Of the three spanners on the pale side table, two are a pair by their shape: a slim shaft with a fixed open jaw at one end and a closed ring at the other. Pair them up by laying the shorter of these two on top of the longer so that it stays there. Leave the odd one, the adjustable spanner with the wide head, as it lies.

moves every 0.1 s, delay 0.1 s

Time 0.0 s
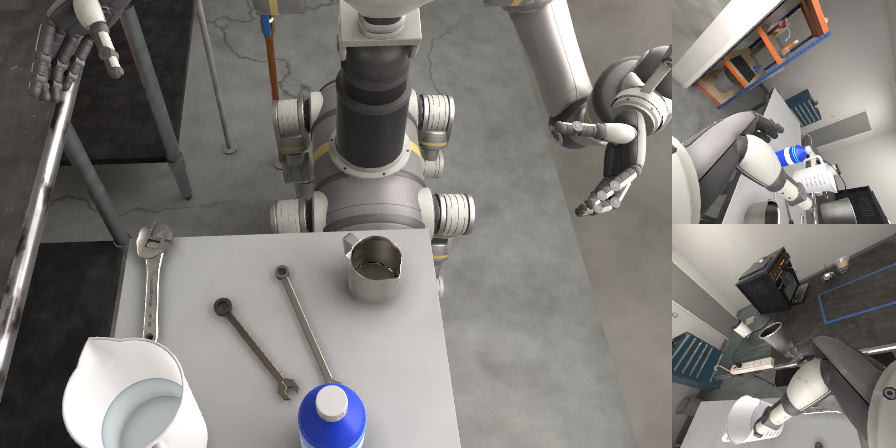C557 R434618367510542410407537507080t513490603i518589604m503590605r489590602l476588586e404599465 L571650366405492469473467591081t513510603i518411604m503411605r489410602l476412586e607715443

hold
Rm500499500
Ri498500500m500484499r500491501l500498501
Ri496500500m500463488r500464495l502480506
Ri496500500m501452468r502446473l505455497
Ri497500500m502464463r502456456l506448473
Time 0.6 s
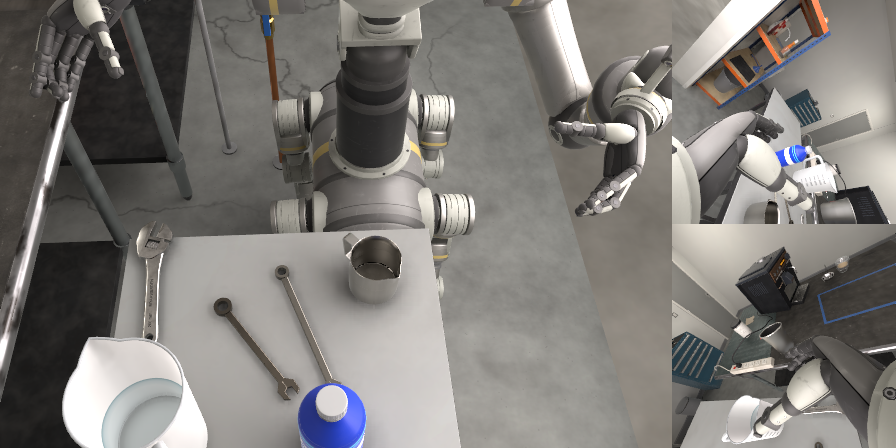C557 R434618367510542410407537507069t513490603i514589604m504553593r489554597l478567591e404599465 L571650366405492469473467591081t513510603i518411604m503411605r489410602l476412586e607715443

Rm502483472l504466460
Rm501496488
Rm500499494l500500487
Rm500500496r500500498l501500498
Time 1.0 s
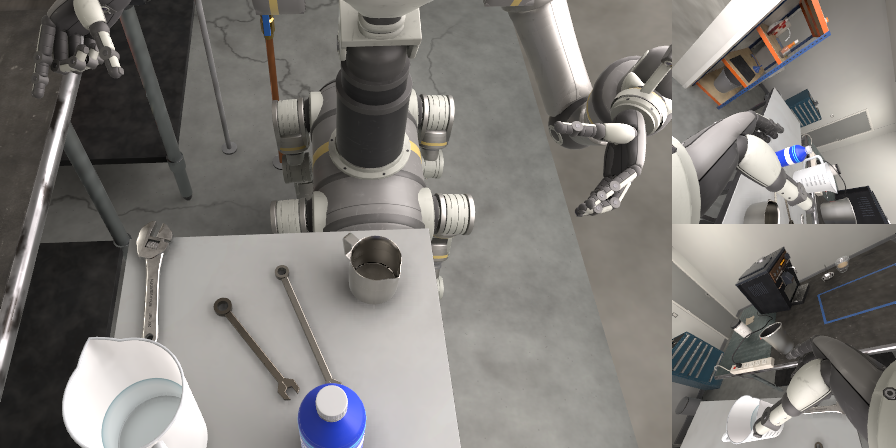C557 R434618367510542410407537507060t513489603i513589604m505537565r491533559l482532552e404599465 L571650367405492469473467591081t513510603i518411604m503411605r489410602l476412586e607715443

R499500500r500500498l500500498
R495501501500501500500
R489504502500502500500r500500498
R482507503500502499500
R476511504501503499500
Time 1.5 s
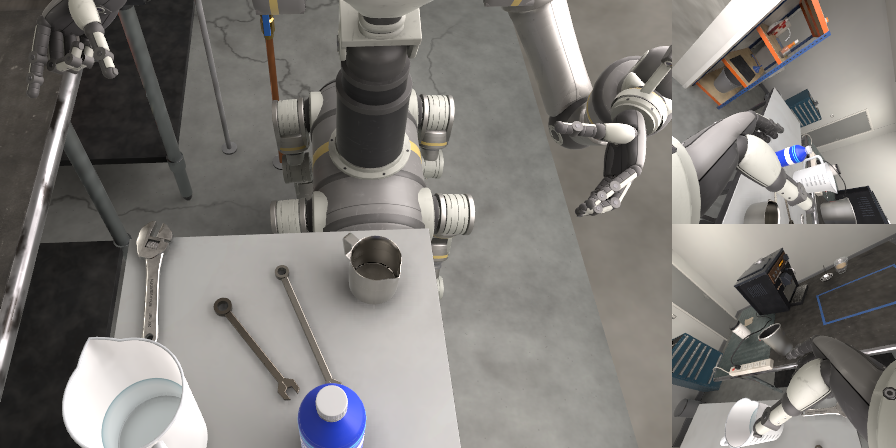C557 R432618367509542410407537508061t513489603i513589604m505537563r491533557l482532551e402600465 L571650367405492469473467591081t513510603i518411604m503411605r489410602l476412586e607715443

R472515505502504499500r500500499
R471520505502504499500
R472526503503503498500
R476531501504501498500
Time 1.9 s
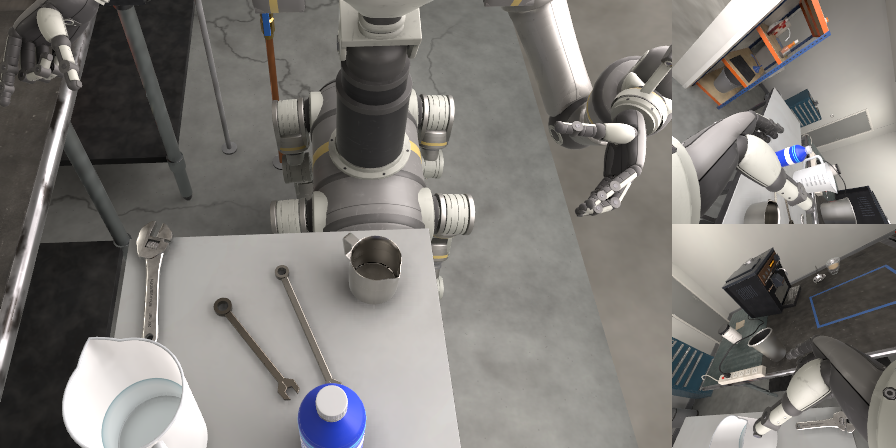C557 R418626369505544410409538514061t513489603i513589604m505537563r491533556l482532550e394616468 L571650367405492469473467591081t513510603i518411604m503411605r489410602l476412586e607715443

R482535498505500499500e487539495
R490538495505498499500e488545489
R499540490506496500500e491545482
R509539485506494501500e494542477
